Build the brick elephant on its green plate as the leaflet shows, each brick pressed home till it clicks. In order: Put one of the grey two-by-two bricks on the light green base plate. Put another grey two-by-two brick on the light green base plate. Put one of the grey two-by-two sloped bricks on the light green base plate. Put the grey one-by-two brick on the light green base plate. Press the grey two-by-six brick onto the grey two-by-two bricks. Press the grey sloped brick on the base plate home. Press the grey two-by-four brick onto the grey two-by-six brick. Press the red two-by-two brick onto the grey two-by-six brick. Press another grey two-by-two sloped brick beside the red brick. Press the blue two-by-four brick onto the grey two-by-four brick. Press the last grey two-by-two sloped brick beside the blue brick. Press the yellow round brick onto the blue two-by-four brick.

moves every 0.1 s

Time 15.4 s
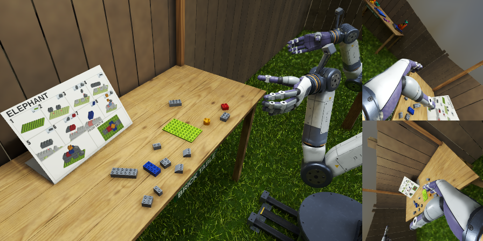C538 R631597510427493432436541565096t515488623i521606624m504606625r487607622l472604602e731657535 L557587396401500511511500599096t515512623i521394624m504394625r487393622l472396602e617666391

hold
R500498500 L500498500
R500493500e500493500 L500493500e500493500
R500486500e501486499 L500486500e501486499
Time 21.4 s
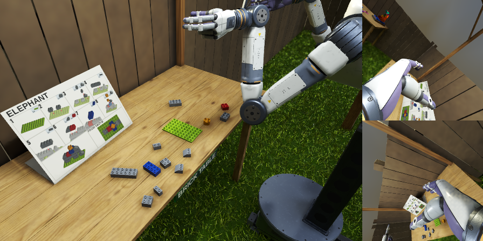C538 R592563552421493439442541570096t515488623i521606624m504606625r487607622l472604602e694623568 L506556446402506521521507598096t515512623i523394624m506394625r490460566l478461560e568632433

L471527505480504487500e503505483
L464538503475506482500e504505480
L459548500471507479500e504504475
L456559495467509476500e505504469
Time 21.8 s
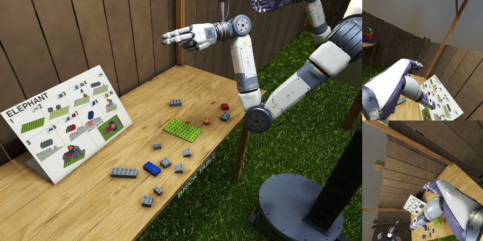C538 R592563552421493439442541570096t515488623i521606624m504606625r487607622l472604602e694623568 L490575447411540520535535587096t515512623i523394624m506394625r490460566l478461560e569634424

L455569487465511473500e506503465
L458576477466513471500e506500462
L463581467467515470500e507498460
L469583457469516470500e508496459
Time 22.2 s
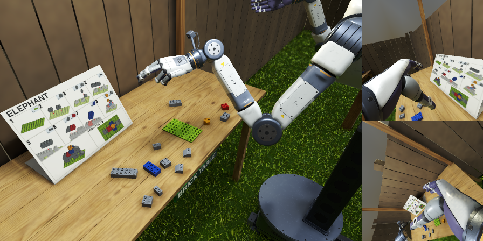C538 R592563552421493439442541570096t515488623i521606624m504606625r487607622l472604602e694623568 L474609435440580505569548554096t515512623i523394624m506394625r490460566l478461560e572635409

L476581447471517470500e508494459
L483576440475518471500e507491459
L490567436479518474500e507489461
L495558433483518477500e507487463
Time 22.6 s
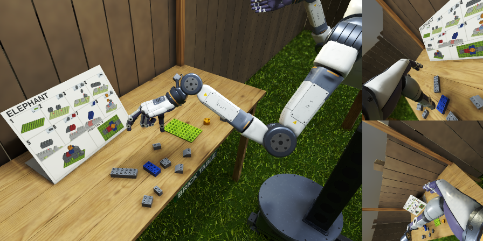C538 R592563552421493439442541570096t515488623i521606624m504606625r487607622l472604602e694623568 L469637413471595487592531522096t515512623i523394624m506394625r490460566l478461560e575631392

L499547434487516481500e506486466
L501536438490514485500e505485470
L502527442492513488500e504485473
L503519449494512490500e503486477
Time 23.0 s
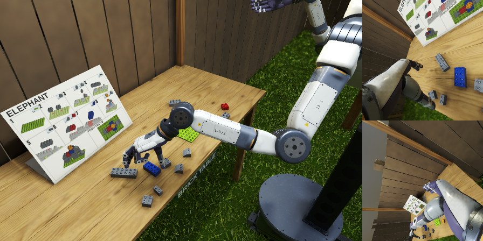C538 R592563552421493439442541570096t515488623i521606624m504606625r487607622l472604602e694623568 L470655383492596475600507495096t515512623i523394624m506394625r490460566l478461560e578625379

L503513458496509493500
L502508466497507496500
L502505475498505497500
L501503483498503498500
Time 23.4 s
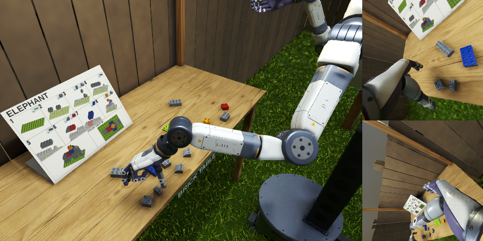C538 R592563552421493439442541570096t515488623i521606624m504606625r487607622l472604602e694623568 L471658370496596472599500485096t515512623i523394624m506394625r490460566l478461560e578620372

L500501492
L500500498
hold
hold
hold
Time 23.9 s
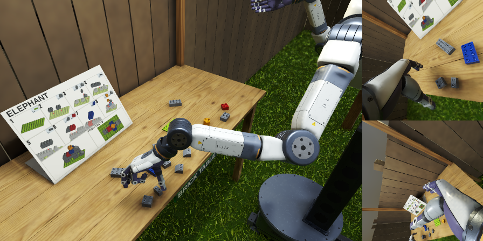C538 R592563552421493439442541570096t515488623i521606624m504606625r487607622l472604602e694623568 L471658368496596471599500485096t515512623i523394624m506394625r490460566l478461560e578620371

L500509500t500489501i500515501m500512500
L500518500500501500500
L501525500t500486501i500512500m500512500
L500525500t500488500i501511500m500512500
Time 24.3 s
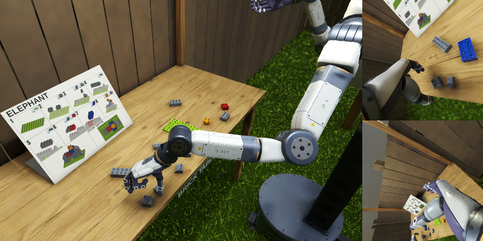C538 R592563552421493439442541570096t515488623i521606624m504606625r487607622l472604602e694623568 L471666368496596471599500484075t515498625i523410625m506407625r490460566l478461560e579621373

L500521500t500488500i501512500m500512500
L500513500500500501500t500489500i500510500m500512500
L501509500t500496500m500505500
L500506500t500497500m500505500
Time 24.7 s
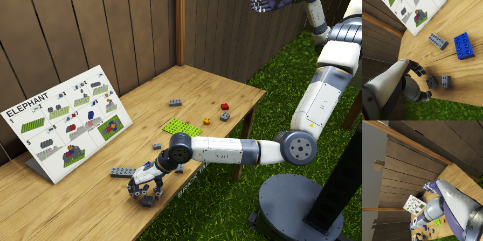C538 R592563552421493439442541570096t515488623i521606624m504606625r487607622l472604602e694623568 L472672368495596471599500484052t515488625i524422625m506420625r490460566l478461560e579623374

L500503500t500497500
Lt500498500i500502500m500502500
Lt501489498i500506499m500506498r500500498l501500498
Lt500499500i501500500m501500500r499500500l501500500
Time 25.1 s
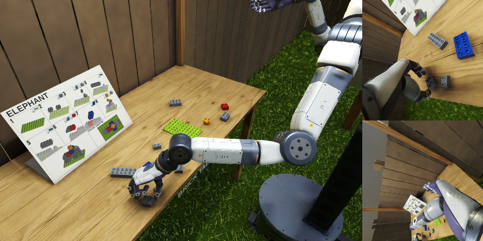C538 R592563552421493439442541570096t515488623i521606624m504606625r487607622l472604602e694623568 L471672368495596471599500484040t516481624i524426625m506425624r490460565l479461559e579623375

Li500498500
Lm500497501r500500501l500500501
hold
hold
L500508502
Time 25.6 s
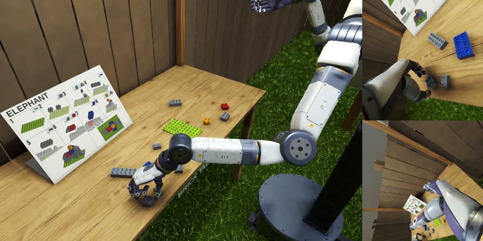C538 R592563552421493439442541570096t515488623i521606624m504606625r487607622l472604602e694623568 L471672368495596471599500484047t515484624i524423625m506422625r490460566l479461560e579623375

L500514503t500494500i500505500m500505500
L501515503
L500511501t500494500i500505500m500505500
L500507501t500495500i500505500m500505500
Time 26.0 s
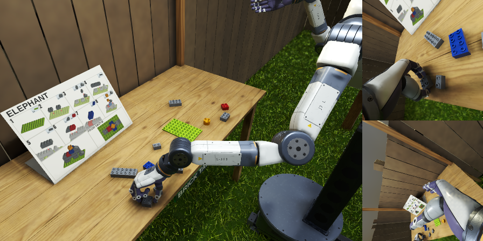C538 R592563552421493439442541570096t515488623i521606624m504606625r487607622l472604602e694623568 L472678369495596471599500484036t515479625i524428625m506427625r490460566l479461560e579625376

Lt500496500i500505500m500505500
Lt500496500i500505500m500505500
Lt500498500i500505500m500505500
L500498500t500494499i500502500m500503499
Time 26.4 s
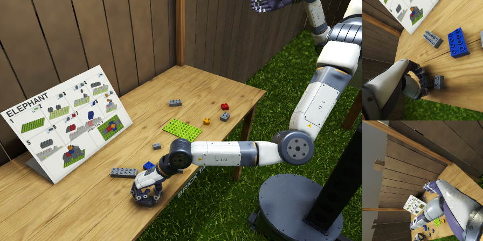C538 R592563552421493439442541570096t515488623i521606624m504606625r487607622l472604602e694623568 L472678369495596471599500484029t515476625i524432626m506432626r490460566l479461560e579625377

L501489502500501500500t501481495i499507498m500508497r500500497l500500498
L502478507t503469489i498513496m500513494
L504472520500503500500t503466486i498516494m499515493r500500497l501500497
L507473534500505500500t503466487i498517494m499517493r500500497
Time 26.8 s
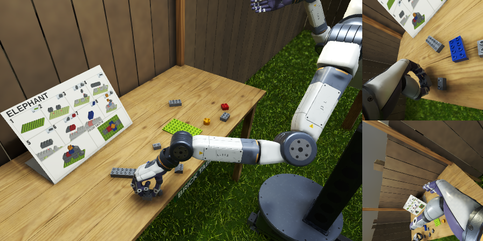C538 R592563552421493439442541570096t515488623i521606624m504606625r487607622l472604602e694623568 L472671373494596471598500482026t515473624i524433625m506433625r490460564l479461557e580624375

L509482547500507500500i498518494r500500497l501499498
L511491553500507500500r500500497l500500498
L511497557500507499500t504467487r500500497l500500498
L511499556500506499500
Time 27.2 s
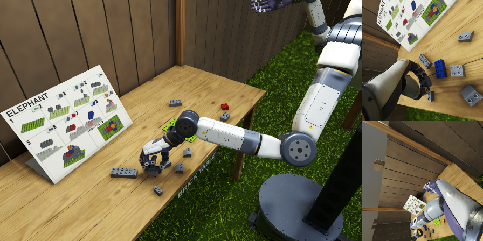C538 R592563552421493439442541570096t515488623i521606624m504606625r487607622l472604602e694623568 L477665395491595472596500472026t515474624i524433625m506433625r491460560l479460555e582627378

L511500556501506500500r500499497l500499498
L511500556501507500500
L511500556500507500500
L511499556500507500500r499499499l500499498
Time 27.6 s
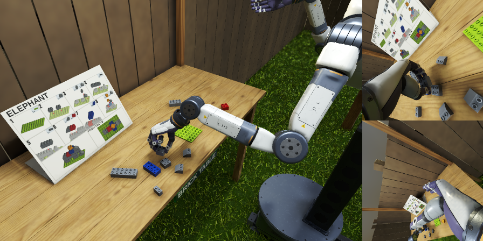C538 R592563552421493439442541570096t515488623i521606624m504606625r487607622l472604602e694623568 L481665419489595473593500463026t515474624i524433625m506433625r491459557l479459553e581632385

L511500556501507500500
L511500555501507500500
L511500556500506500500r500498499
L511501555500506499500
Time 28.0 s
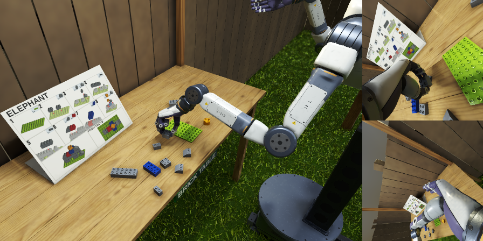C538 R592563552421493439442541570096t515488623i521606624m504606625r487607622l472604602e694623568 L486665443486596474589501454026t515474624i524433625m506433625r490458556l478459551e579635396

L510504554500507500500
L510508551500507500500
L509514542501505500500
L506517531501504500500
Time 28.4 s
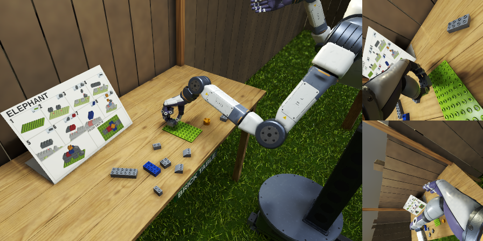C538 R592563552421493439442541570096t515488623i521606624m504606625r487607622l472604602e694623568 L490668464484596475584500447026t515474624i524433625m506433625r490457556l478459551e577638407

L504517518500503500500
L502513510
L501509504
L500506502
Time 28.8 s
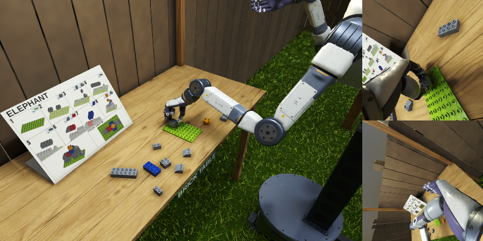C538 R592563552421493439442541570096t515488623i521606624m504606625r487607622l472604602e694623568 L491674469483596476583500444026t515474624i524433625m506433625r490457556l478459551e578639411

hold
hold
L500500500
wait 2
L500501500501500500500
L499501500
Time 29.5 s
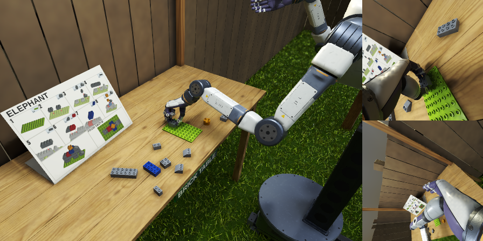C538 R592563552421493439442541570096t515488623i521606624m504606625r487607622l472604602e694623568 L491675470483596476583501444026t515474624i524433625m506433625r490457556l478459551e578639411

L499502500501500499500
L499502500
L501502502
L503501504
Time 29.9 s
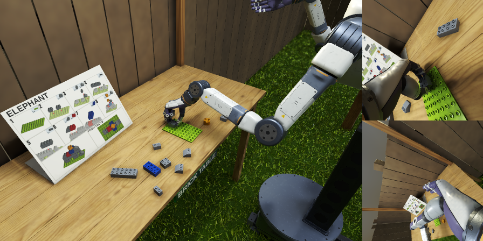C538 R592563552421493439442541570096t515488623i521606624m504606625r487607622l472604602e694623568 L491676470484596477583501444026t515474624i524433625m506433625r490457556l478459551e578639411

L503502502
L501502498
L498502498
L497502500
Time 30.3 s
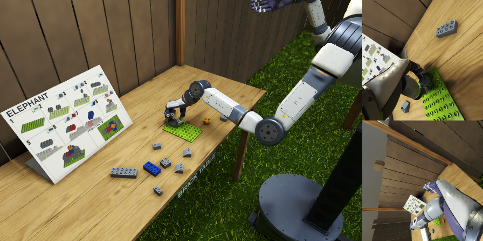C538 R592563552421493439442541570096t515488623i521606624m504606625r487607622l472604602e694623568 L491676471484596477583501444026t515474624i524433625m506433625r490457556l478459551e578639412

L498503500
L500505500
L500507499
L500509499
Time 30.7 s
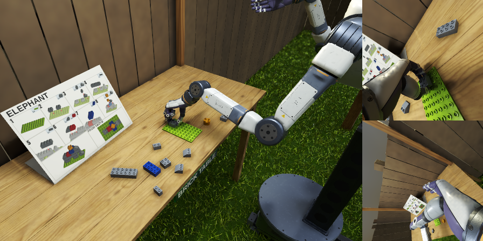C538 R592563552421493439442541570096t515488623i521606624m504606625r487607622l472604602e694623568 L491676471484596477583501444025t515474624i524433625m506433625r490457556l478459551e578639412

L500510499
L500511499
L500511499
hold
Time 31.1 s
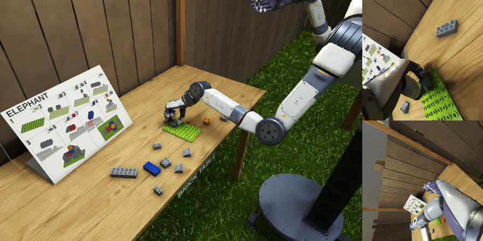C538 R593563552421493439442541570096t515488623i521606624m504606625r487607622l472604602e694623568 L491677471483596478583502444025t515474624i524434625m506434625r490457556l478459551e579639412

hold
L500513499
L500515499
L500515498
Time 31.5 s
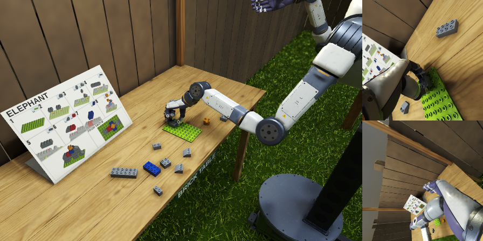C538 R593563552421493439442541570096t515488623i521606624m504606625r487607622l472604602e694623568 L491677471482596478583502444025t515475624i523435624m506434625r490457556l478459551e579639412

hold
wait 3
L500507499t502481495i499508498m500508497
L500501500t500501500i500501500m500501500
L500499500t500502500i500498500m500498500
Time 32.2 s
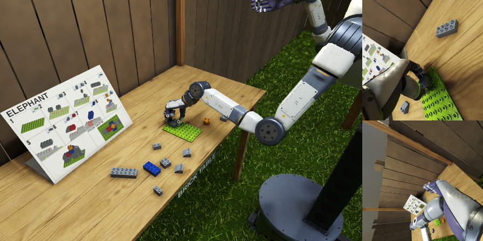C538 R592563552421493439442541570096t515488623i521606624m504606625r487607622l472604602e694623568 L491677471484596478583501444027t515476625i523435624m506434625r490457556l478459551e578639412

L500498500t500504500i500496500m500496500
L501497500t500506500i500491501m500492500r500501502l500501501
L500494500t500502500i500495501m500497501r500500503l501502502
L499485498t500502500i500496501m500496501r500501504l501502505
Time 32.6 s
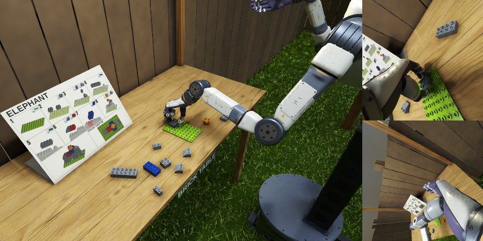C538 R592563552421493439442541570096t515488623i521606624m504606625r487607622l472604602e694623568 L491675471484596477583501444039t515481625i523428625m506427625r490458558l478460552e578639412

L498476494t500501500i500497500m500497500r500503504l500501504
L498472480500502500500r500503504
L497474464500505500500t500502500i500497500m500497500r500502503l500500502
L495483451500507500500r500500502
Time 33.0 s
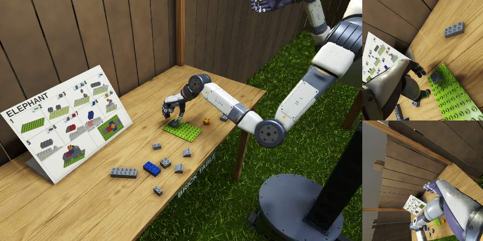C538 R592563552421493439442541570096t515488623i521606624m504606625r487607622l472604602e694623568 L490665463483596478581501442043t515482625i523424625m506424625r490461563l478461556e576636404

L494494445500508500500i500498500m500498500r500500502l501500502
L494500443500507500500r500500502
L494501443499507500500l500500502
L494501444499507500500r500499501l500500502
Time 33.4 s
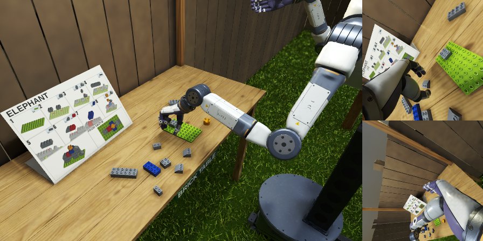C538 R592563552421493439442541570096t515488623i521606624m504606625r487607622l472604602e694623568 L488663439481596479574500433046t514483625i523423625m506422625r490461565l479461558e579630385

L494503444500507500500r500499501e511483465
L495508448500506500500e512486473
L495513455499506500500e510489479
L496516468499505500500
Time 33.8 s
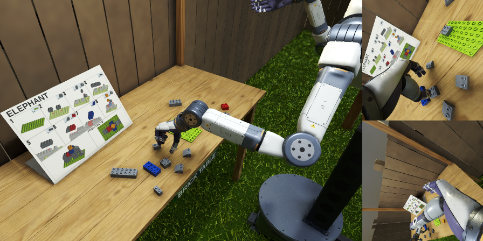C538 R592563552421493439442541570096t515488623i521606624m504606625r487607622l472604602e694623568 L485666417478596481567500426046t515483625i523423625m506422625r490460566l479461560e584624372

L498515480500503500500
L499512490
L500508496
hold
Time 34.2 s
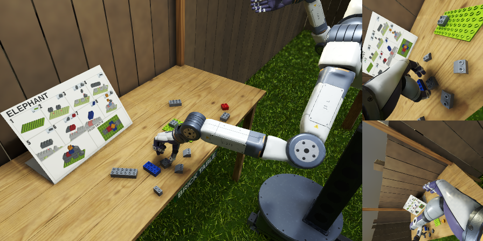C538 R592563552421493439442541570096t515488623i521606624m504606625r487607622l472604602e694623568 L485671412478596481565500424046t515483625i523423625m506422625r490460566l479461560e585623371

L500501500
hold
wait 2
L501508500
L501516500t500495500i500505500m500505500
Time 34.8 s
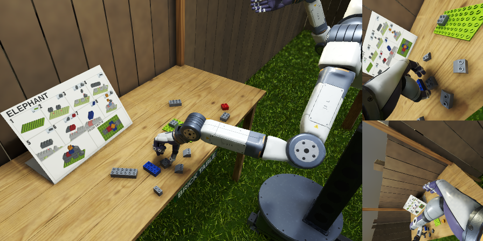C538 R592563552421493439442541570096t515488623i521606624m504606625r487607622l472604602e694623568 L485673411478596481565500424046t515483625i523423625m506422625r490460566l479461560e585624371

L501517500
L500512500t500495500i500505500m500505500
L501507501t500495500i500505500m500505500
Lt500496500i500505500m500505500
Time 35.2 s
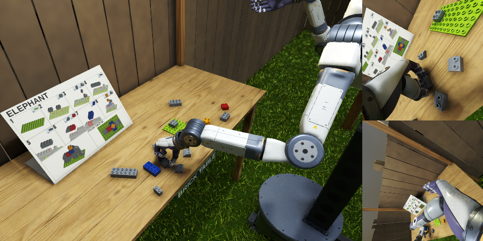C538 R592563552421493439442541570096t515488623i521606624m504606625r487607622l472604602e694623568 L485678412478596481565500424034t515478625i523429625m506429625r490460566l479461560e586625372

L500500500t500495500i500505500m500505500
Lt500495500i500505500m500505500
Lt501494498i500502499m500502499
Lt502481495i499508498m500508497r500500498l500500498
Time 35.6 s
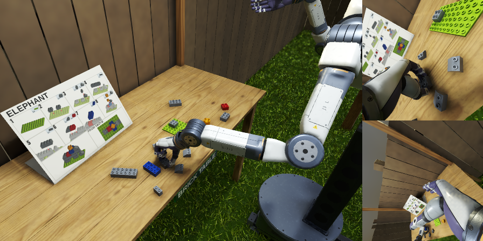C538 R592563552421493439442541570096t515488623i521606624m504606625r487607622l472604602e694623568 L485678412478596481565500424029t515476625i524432626m506432626r490460566l479461560e586625372

L500495501500501500500t503469489i498513496m499513494r500500497l501500497
L501486503500502500500t503467487i498516495m499516493
L503480507500507500500t503467487i498518494m499517493r500500497l501499497
L506479512500513500500r500500497
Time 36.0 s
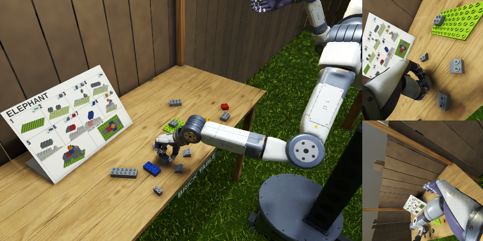C538 R592563552421493439442541570096t515488623i521606624m504606625r487607622l472604602e694623568 L486673413477596482562500421026t515473624i524432625m506432625r490460563l479461556e585623371

L508482517500517500500r500500497l500500498
L509488521500518500500r500500497l500500498
L510492524500519500500
L510494525500519500500r500499497l500499498
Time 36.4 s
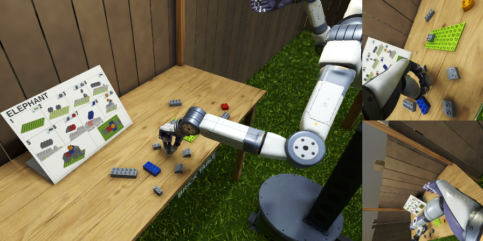C538 R592563552421493439442541570096t515488623i521606624m504606625r487607622l472604602e694623568 L489668422473596488539500408026t515473624i524433625m506432625r491460559l479460554e582619368

L510495525501518499500
L511497525501518499500
L510497524500519500500r499499499l500499499
L510497524500519500500
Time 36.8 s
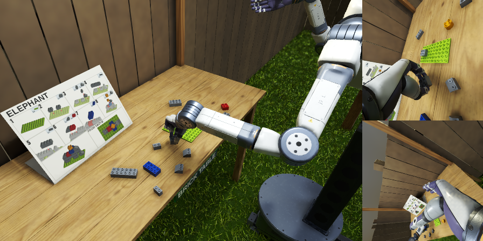C538 R592563552421493439442541570096t515488623i521606624m504606625r487607622l472604602e694623568 L493666433471596496513500401026t515473624i524433625m506432625r490459557l479459552e578617370

L510497524500518499500
L511497525500518499500r500499499l500500499
L510496525500518500500
L510497525501519500500
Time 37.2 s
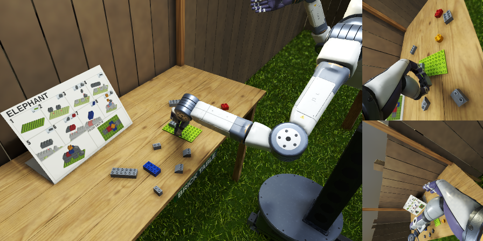C538 R592563552421493439442541570096t515488623i521606624m504606625r487607622l472604602e694623568 L498664444471596504486500401026t515473624i524433625m506432625r490458556l478458551e572617374

L510498524501518499500
L510500525500518499500
L510502525500518500500
L509506524500519500500
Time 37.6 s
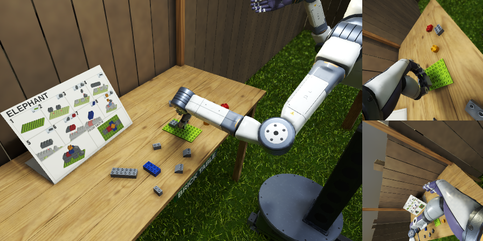C538 R592563552421493439442541570096t515488623i521606624m504606625r487607622l472604602e694623568 L502664454474596512460500408026t515473624i524433625m506432625r490458556l478458551e567618380

L508513520500516500500
L505520513500511500500
L503522506500507500500
L501517502
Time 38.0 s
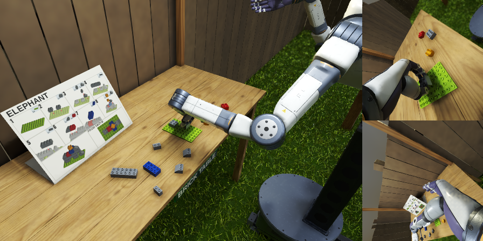C538 R592563552421493439442541570096t515488623i521606624m504606625r487607622l472604602e694623568 L505671461476596516444500417026t515473624i524433625m506432625r490458556l478458551e564620388

L500511500
L500506500
L500503500
L500502500
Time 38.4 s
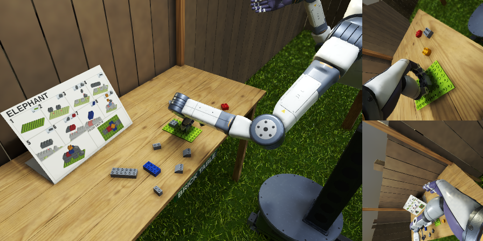C538 R592563552421493439442541570096t515488623i521606624m504606625r487607622l472604602e694623568 L505675461476596516443500418026t515473624i524433625m506432625r490458556l478458551e565621389

hold
L500500500
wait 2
L499500500500500499500
L498501500
